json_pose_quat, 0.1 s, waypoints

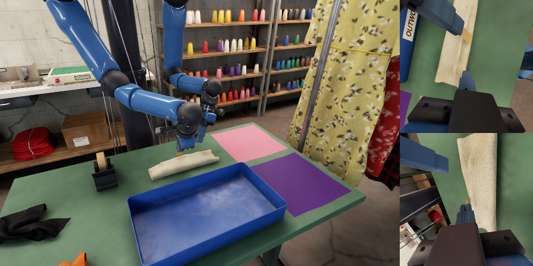R 399 82 79, -51 0 -86, 86 -1 -51, 2. L 353 183 67, 18 -37 -91, -98 -7 -17, 0. Base. Camera 1084 -148 548, -79 36 -49, 42 91 -1
{"right": {"position": [0.399, 0.082, 0.079], "rotation": [0.188, -0.684, -0.680, 0.188], "gripper": 0.002}, "left": {"position": [0.353, 0.183, 0.067], "rotation": [0.071, 0.704, -0.679, 0.196], "gripper": 0.000}, "base": [0.000, 0.000, 0.000]}

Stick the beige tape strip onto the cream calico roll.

{"right": {"position": [0.399, 0.082, 0.071], "rotation": [0.189, -0.683, -0.680, 0.189], "gripper": 0.003}, "left": {"rotation": [0.071, 0.704, -0.679, 0.195], "gripper": 0.001}}
